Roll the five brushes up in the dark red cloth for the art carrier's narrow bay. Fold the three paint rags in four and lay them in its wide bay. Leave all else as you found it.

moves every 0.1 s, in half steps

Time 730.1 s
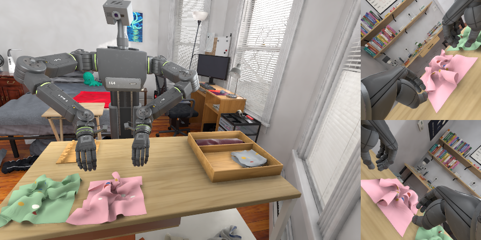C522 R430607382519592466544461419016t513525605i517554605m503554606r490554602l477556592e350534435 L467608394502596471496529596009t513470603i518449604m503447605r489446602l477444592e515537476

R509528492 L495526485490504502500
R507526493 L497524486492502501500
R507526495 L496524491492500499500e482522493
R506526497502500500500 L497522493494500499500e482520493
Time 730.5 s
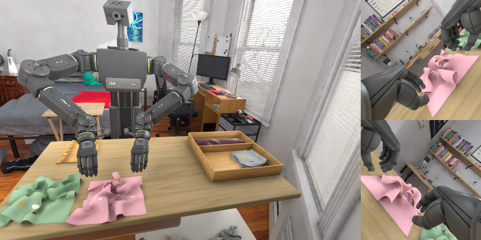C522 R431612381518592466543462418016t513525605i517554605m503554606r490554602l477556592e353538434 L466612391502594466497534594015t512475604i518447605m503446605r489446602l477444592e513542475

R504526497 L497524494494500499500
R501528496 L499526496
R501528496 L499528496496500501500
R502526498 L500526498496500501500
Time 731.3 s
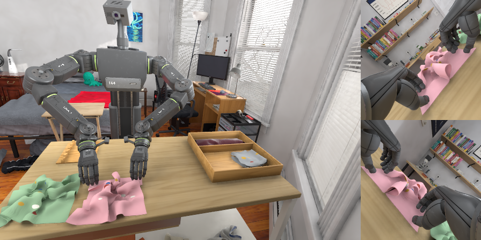C522 R432620380518593467543463418016t513525605i517554605m503554606r490554602l477556592e356544435 L466620389501593463497537593015t512475604i518447605m503446605r489446602l477444592e510549475

hold
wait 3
R498502502 L500500502
R498504502 L500504502
R500508502
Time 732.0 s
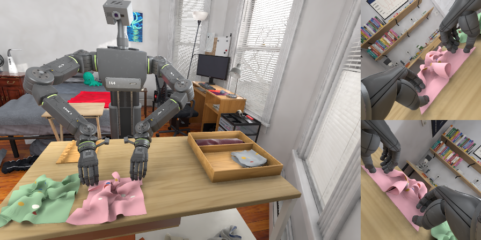C522 R432620380518593467543463418016t513525604i517554605m503554606r490554602l477556592e356545435 L466620389501593463497537593015t513475604i518447605m503446605r489446602l477444592e509550475

R500508502 L500504502
R500506502
R500502500 L500502500
Rt500496501 Lt500502501
hold
R500502500t500495501 Lt500503501
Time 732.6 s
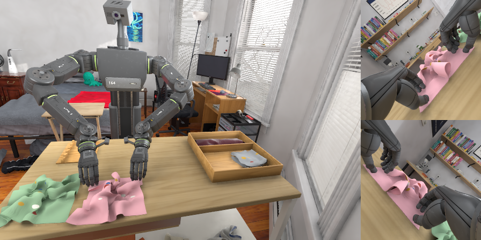C522 R432621380518593467543463418014t513527604i517554605m503554606r490554602l477556592e357545435 L466621389501593463497537593014t513474604i518447605m503446605r489446602l477444592e509550475

hold
Rt500495501 Lt500504501
Rt500494501
hold
Lt500504501
Rt499494502
Rt499493502 Lt500505501
R498504502 L501504504
R499504504 L503502506
R498504509t499492501 L504502511
R497502515 L507502517t500506501
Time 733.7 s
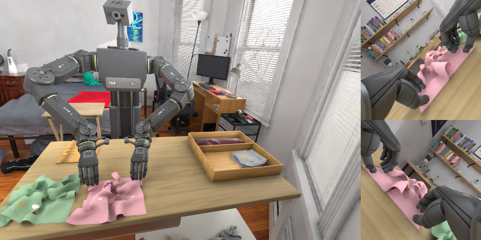C522 R432621380518593467543462418014t512527604i517554605m503554606r490554602l477556592e356545435 L466621390501593463497537593014t513474604i518447605m503446605r489446602l477444592e510550476

R493502520t500491501 L510502522
R492502524t500490502 L511502528t499507501
R493502526t500491501 L512502530
R493504528t500491501 L514502534
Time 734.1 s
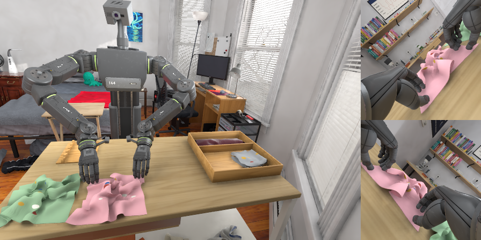C522 R431621383518593467543462418015t512526604i517554605m503554606r490554602l477556592e354545436 L468620394501593463497537593015t513475604i518447605m503446605r489446602l477444592e513550478

R493504530t500491501 L514504534
R491502530 L517504536
R492502532 L515502538
R492502532 L515502538t498507502
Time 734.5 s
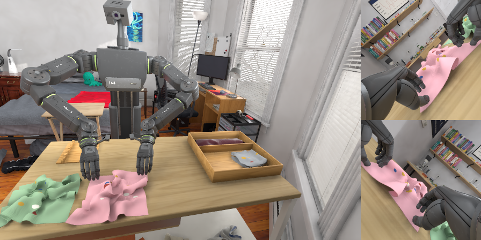C522 R430620387518593467543462418016t512525604i517554605m503554606r490554602l477556592e351545436 L470620399501593463497537593015t513474604i518447605m503446605r489446602l477444592e517550481

R492504532 L515502538
R492504532t501492502 L517502536
R491504530 L517504536
R493504528 L514504534
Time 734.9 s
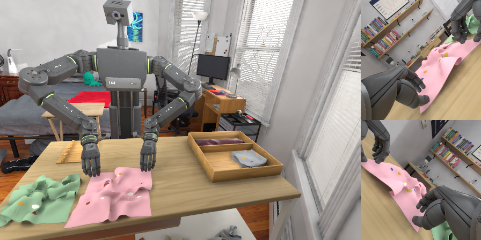C522 R428620392518593467543462418016t512525605i517554605m503554606r490554602l477556592e349546437 L473620404501593463497537593015t512474605i518447605m503446605r489446602l477444592e521550485

R493504526 L514502532
R493504526 L511502528t499508501
R494504523 L511504526t499508500
R493504520 L510504522
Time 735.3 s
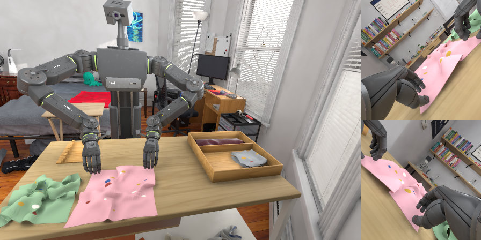C522 R427620396518593467543462418016t513525605i517554605m503554606r490554602l477556592e347546438 L475620409501593463497537593016t512475605i518447605m503446605r489446602l477444592e524550488

R495504515 L508504519
L504502511
hold
hold
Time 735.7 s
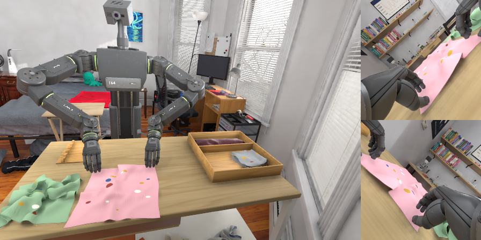C522 R427620398518593467543462418016t513525605i517554605m503554606r490554602l477556592e346547438 L476620411501593463497537593017t512476604i518447605m503446605r489446602l477444592e526550490

hold
Lt500505501
Rt500490501i500501500m500501500r500501500l500501500 Lt500509501i500497500m500497500r500497500l500497500
R500498502500500502500t500484500i500507500m500507500r500507500l500506500 L500498502t500515501i500491501m500491500r500491500l500491500
R500492502501502504500t500476499i500512500m500512500r500512500l500512500 L500492502t500523500i500486501m500486500r500487500l500486500
R500488500503502504500t500469498i500516500m500515500r500513500l500516500 L502488500504498499500t500530498i500483500m500484500r500488500l500484500
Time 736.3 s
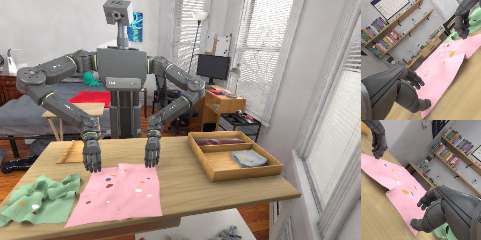C522 R427619398517593467543463418036t513514604i517562606m503563606r490563602l477565592e346546438 L476619411501593463497537593037t512486605i518436606m503435605r489436602l476433592e526550490

R500484498505504505500t500470497i500514500m500514500r500512500l501511500 L502484500506496501500t501528497m500488500r500488500
R501486496509504504500t500476496r500509500 L504486497510494500500t501523497
R503488493511506506500l500501500 L503488495513494502500t501514497
R504490491516508507500t501499499l500502499 L504490491516492501500t500498500
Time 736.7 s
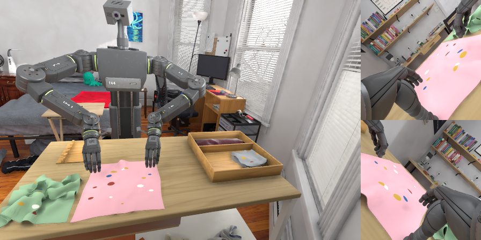C522 R427618397514595472542469415074t513487601i517573606m503574606r490574602l477574592e347543437 L476618410502595469494531595072t513511602i518426605m503426605r489426602l476425592e526547489

R504490491520510509500t500513503 L504490491521490502500t499487502
R504492489522510510500t499516504e534464486 L506492491523490502500t499485502
R504494489522512510500t499513503l500499501e534468488 L506494491525490502500e482468471
R504498487522512510500t500507501l500499501e535472489 L506498491525490502500t500495501e480470471
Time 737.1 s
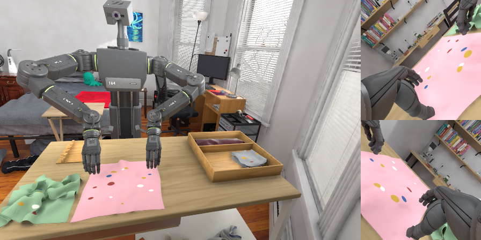C522 R428617395507598483538482409058t512503605i517574606m503574606r490574602l477575592e351538435 L478617409502598481488519598057t512496604i518426605m503426605r489426602l476425592e524543486

R504502489522510510500e533480492 L506500489523488504500e478474471
R502506491522510508500l500501500e535482491 L504506491523488504500
R502508491520510509500e531488494 L504510491521490504500
R503508493518508507500e529492495 L505510493519492503500
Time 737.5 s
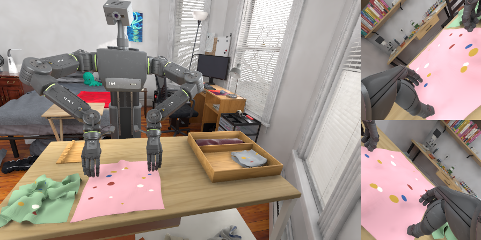C522 R428618394501600495533495406056t513505605i517574606m503574606r490574602l477575592e356535434 L478618408501600494482506598056t512495605i518426605m503426605r489426602l476425592e521539482

R501506494513506506500 L503508495514494501500
R502506498509504502500
hold
hold
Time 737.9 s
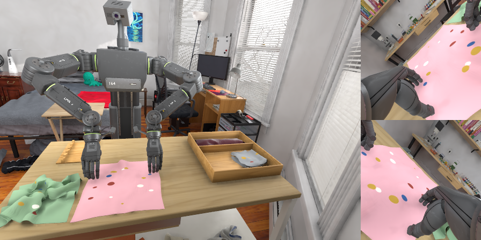C522 R428619393500600500531500405056t513505605i517574606m503574606r490574602l477575592e359535433 L479619407500600500480500598056t512495605i518426605m503426605r489426602l476425592e519539480

R498498502
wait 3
R497500507 L499498506500498500500
R494500511500502500500 L498498511
R491500520500504500500 L499498518500496500500
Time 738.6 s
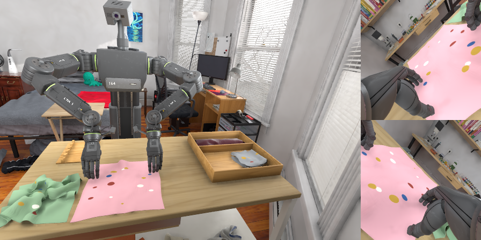C522 R428619393500600500531500405056t513505605i517574606m503574606r490574602l477575592e359535433 L479619408500600500479501598056t512495605i518426605m503426605r489426602l476425592e520539480

R488498525 L498498525500496500500
R489498527500504500500 L499500527
R489498527500504500500 L497500527500496500500
R490500522500504500500 L498502523500496500500
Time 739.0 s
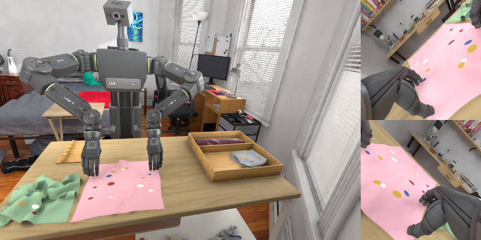C522 R426619397500600500529500404056t513505605i517574606m503574606r490574602l477575592e356535434 L479619411500600499477501597056t512495605i518426605m503426605r489426602l476425592e521539481

R491502518500504500500 L497502519
R493504516 L499504514500496500500
R494506513500502500500 L498506513
R496506511 L500506510
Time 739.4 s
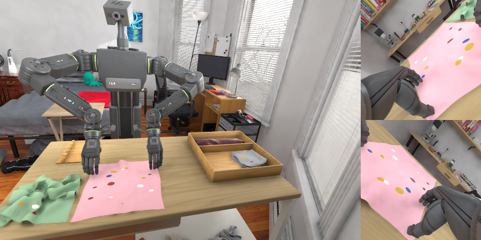C522 R425620400500600500527500404056t513505605i517574606m503574606r490574602l477575592e355536434 L478620414500600499475501597056t512495605i518426605m503426605r489426602l476425592e522540482

R498504509500502500500 L499504508
hold
hold
R498500502
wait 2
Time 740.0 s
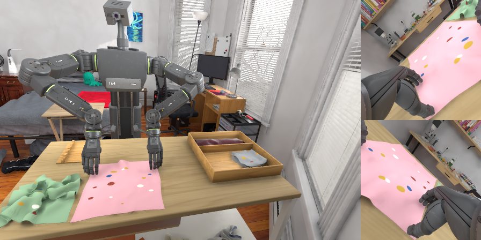C522 R424621400500600500526500403056t513505605i517574606m503574606r490574602l477575592e355536434 L478620415500600500475501597056t512495605i518426605m503426605r489426602l476425592e522540483

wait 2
R500502502 L500502502
R500506502 L500504502
R500508502 L500506502
R498510502 L498504502
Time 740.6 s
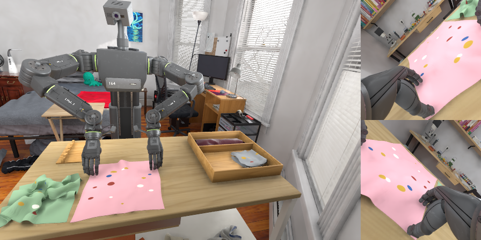C522 R425622400500600500526500403056t513505605i517574606m503574606r490574602l477575592e355537434 L478621415500600500475501597056t512495605i518426605m503426605r489426602l476425592e522541483

R498508502 L498504502
R498508502m500499500r500498500l500499500
Rt500505500i500497500m500498500r500495500l500495500
R498504502t500511500i500494500m500496500r500495500l500495500
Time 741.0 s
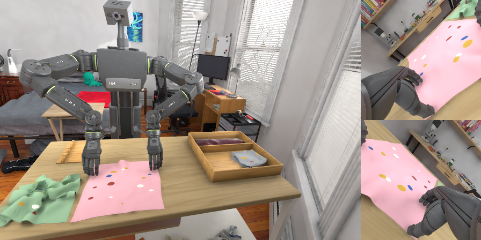C522 R425622400500600500526500403056t513505605i517573605m503574605r490572602l478572593e355537434 L478622415500600499475501597056t512495605i518426605m503426605r489426602l476425592e522541483

Rt501513499i500493500m500496500r500496500l499498499 L500502500
Rt501510499m500496500r500497500l499500498
Ri500495500m500495500r500495500l499497498 L500502502
Rt500502500i500495500m500494500r500493500l499495499
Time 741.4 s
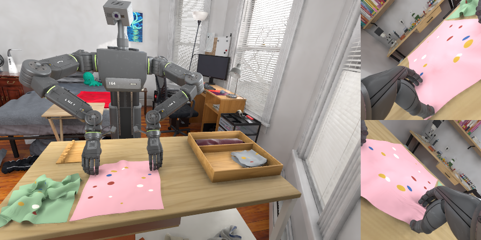C522 R425622400500600500526500403041t513516604i517569605m503569605r490567602l477567592e355537434 L478622415500600500475501597056t512496605i518426605m503426605r489426602l476425592e522541483

Rt499500500
Rr500495500l500496500
Ri500497500m500497500l500497500 Lt500499499
Rt500499500r500498500
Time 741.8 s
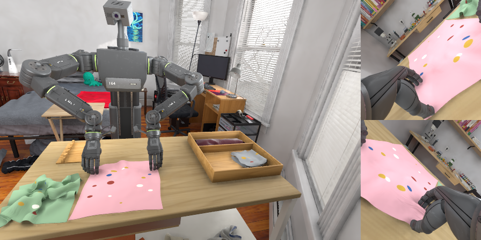C522 R425622400500600500526500403037t513516604i517566605m503565605r490560602l477561592e355537434 L478622415500600499475501597056t513495604i518426605m503426605r489426602l476425592e522541483

Rr500498500
Rt500500501i500497500l500499500 Lt500497500i500502500m500501500r500501500
R498504502t501512498i500491498m500495499 Lt500492500i500508500m500507500r500507500l500506500
Rt502526492i500484496m501491498l500499500 L498502502t500487500i500513500m500512500r500512500l500511500
Rt504539483i500477494m501487497r500498500l500498500 L498504502t500487500i500512500m500512500r500512500l500511500
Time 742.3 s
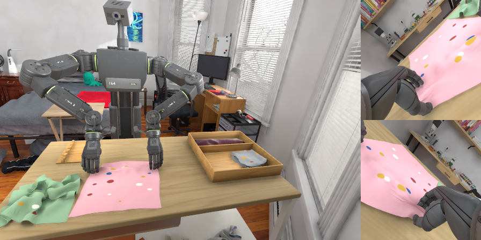C522 R424622401500600500526500403010t514533600i517553603m504557603r490558602l477560592e355538434 L478622415500600499475501597039t512487604i518436605m503434605r489435602l477434592e522541483

Rt504531484i500481494m500488497r500496500l500496500 Lt500489500i500511500m500512500r500512500l500510500
Rt502517491i499487496m500491498r500494500l500494500 L500502502t500491500i500504500m500505500r500505500l500504500
R500502502t502512495i499487496r500494500l500493500 Lt501498500i500504500m500505500r500504500l500504500
R500504500t501507498i499489497m500496500r500494500l500494500 Lt501497500m500503500r500502500l500503500
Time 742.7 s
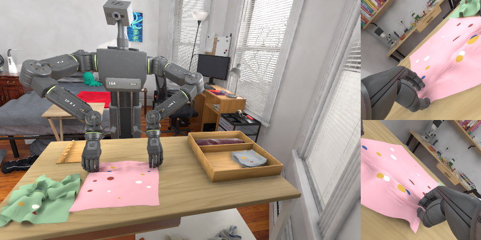C522 R425622401500600500526500403000t514542598i517551604m504550602r490552602l476553592e355538434 L478622415500600500475501597024t512480604i518443605m503443605r489443602l476441592e522541483

Rt501501501i500492499m500497501r500495500l500495500 Lt501500500i500501500m500500501r500503500l500504500
Rt500497502i500494499m500498501l500496500 L500504500t502483496i500508498m500504499r500505500l500505500
Rt500494504i500496500m500499501r500497500 Lt503469488i499516495m500508497l501504500
Rt499493504l500498500 Lt504468486i499517494m500510497r500504500l501504500
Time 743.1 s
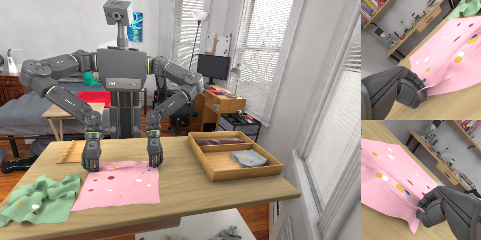C522 R425622400500600500526500403000t513537601i518549604m503548604r490547603l476548592e355538434 L478622415500600499475501597001t514464600i517451603m503448603r489448602l477446592e522542483

R498504502t500494503i500499500r500498500 Lt502484492i500510496r500504500l500504500
Rr500498500l500498500 Lt501492497i500508498m500503500r500504500l500504500
Rt500497501 Lt500497500i500506499m500500501l500504500
Rt500497501 L498502502t500500501i500504500r500503500
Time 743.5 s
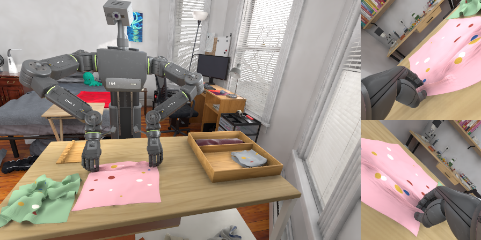C522 R425622400500600500526500403003t513533603i518548604m503548604r490545603l476546592e355538434 L478622415500600499475501597000t514464601i517451604m503451604r489452602l477451592e522542483

Rt500497501i500501501 Lt500502502i500503500r500503500l500503500
Rt500496501m500501501 L500504502t499504502m500500501
R498506502 Li500502500r500502500
R498506502r500499500 Lt500503501i500501500l500501500
Lt500502501r500502500l500501500
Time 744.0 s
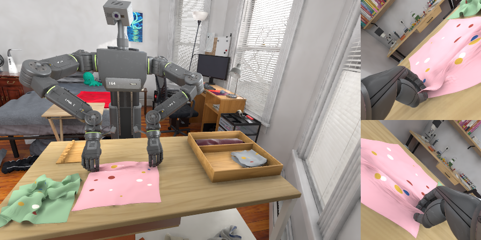C522 R425622400500600500526500403005t513531603i517548605m503548605r490544603l476546592e355538434 L478622414500600499475501597003t513468603i517452605m503451604r489456603l477454592e522542483

R498504502
L501502504t500502501l500501500
hold
L500504502
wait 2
R498500502 L498502502t499503501l500501500
R498494502t500495501i500505501m500504501r499505500l500503501 Lt500494498i500505499m500502500
R498488502t499486502i500514502m500514502r499517501l499514503 Lt502480491i499512496m500506498
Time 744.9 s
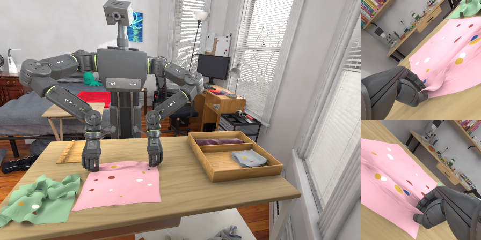C522 R424622401500600500526500403011t513527604i518551605m503551605r489546603l476548592e355537434 L478622414500600499475501597002t513467603i517453605m503452605r489456603l476455592e522542483

R500484502t500478501i500522501m500522501r500526500l500522501 Lt505468481i499519491m501510496r500501500
R500484502t500480500i500520500m500517500l501520499 L501500504t505466478i499521489m501510495
R500488502i500512499m500513499r501511499l501513498 Lr500502500l500501500
Ri500505499m500506499r500507499l501507499 Lt505466478i499522489m500509496
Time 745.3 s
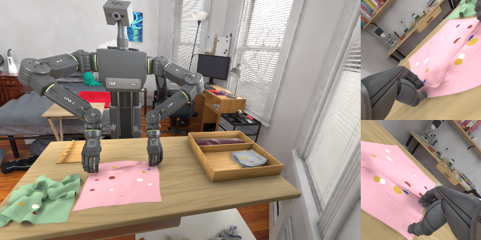C522 R425619401500600500526500403053t513506605i518573606m503572606r490570603l476571593e354536434 L478622415500600499475501597000t513465603i517453605m504455604r489458603l476456592e522542483

L500502502l501502500
Rl500503499 Li499523489r500501499
Lt505466477m500510495r500502499
Li498524488l500501499
Lt506465477m500510495
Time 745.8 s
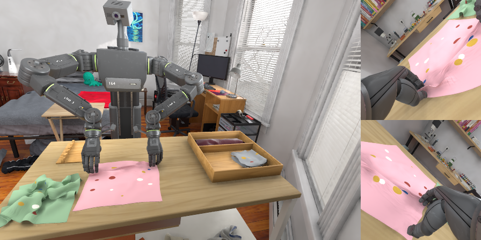C522 R424619401500600500526500403056t513505605i518573605m503574605r489574602l477573592e354536434 L478622415500600499475501597000t513465603i517453605m504455604r489459602l477458592e522542483

Ll500501500
Lm500510495
hold
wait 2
R499500504498500500500t500503500i500499500m500499500r500496500l500499499 Lr500501500
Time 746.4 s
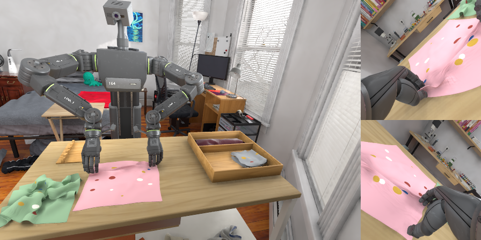C522 R425619401500600500526500403056t513505605i518573605m503574605r489574602l477572592e354536434 L478622415500600499475501597000t514465603i518453606m504456605r489460602l477459592e522542483

R499502506t500510500i500495500m500497500r500494500l500497499
R499504508496500499500t500503500i500498500m500499500r500497500l500500499
R502506510t500499500m500499500r500502500l500503499
R502506510r500503500l499504499
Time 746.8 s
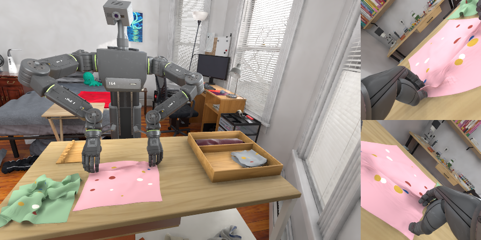C522 R425620401500600499526499403049t513510605i518571605m503572605r489570602l477571592e354537434 L478622415500600499475501597000t514465603i518453606m504456605r489460602l477459592e522542483

R501504508498500498500
R501502506
Rl500501500
hold
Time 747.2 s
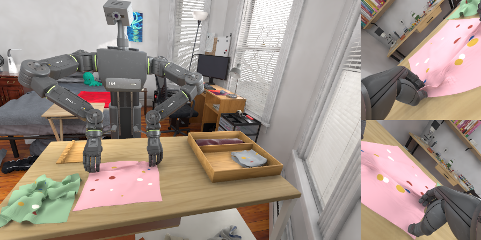C522 R425621402501600498526497403051t513507605i518571605m503572605r489572602l477574592e354538434 L478622415500600499475501597000t514465603i518453606m504456605r489460602l477459592e522542483

hold
R500502502
R500506502
R500510502
R498510502
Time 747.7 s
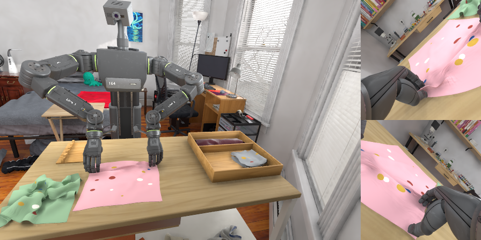C522 R425621402501600497526497403051t513507605i518571605m503572605r489572602l477574592e354538434 L478622415500600499475501597000t514465603i518453606m504456605r489460602l477459592e522542483

R498510502
R498510502 Li497524488
hold
R498508502
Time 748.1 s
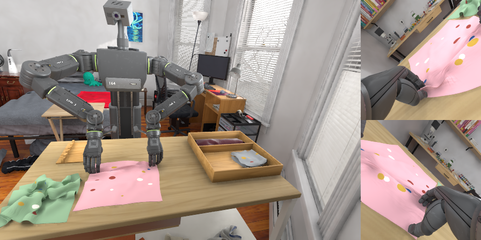C522 R425622402501600498526498403051t512508604i518571605m503572605r489572602l477574592e354539434 L478622415500600499475501597000t514465603i519454606m504456605r489460602l477459592e522542483

R498506500 Lm500510494
Rt501499500 Lt505464476i497524487
Ll500501500
Lm503510495
